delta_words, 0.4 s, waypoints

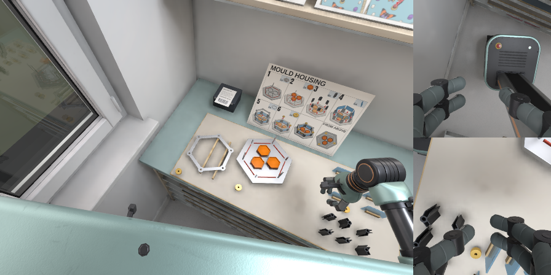R 424 691 177, 0 100 1, -1 -1 100, 17, tips 0 -17 145, 12 17 146, -12 17 146. L -226 719 48, 0 100 0, 99 0 -15, 38, tips 0 28 146, 12 -27 147, -12 -27 147. Base. Camera 826, 0 86 52, 100 0 0

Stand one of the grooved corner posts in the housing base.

R right 37 down 34 near 50 cw 13 open 6t500496501i500502501m500502501 L right 0t500500500i500500500m500500500
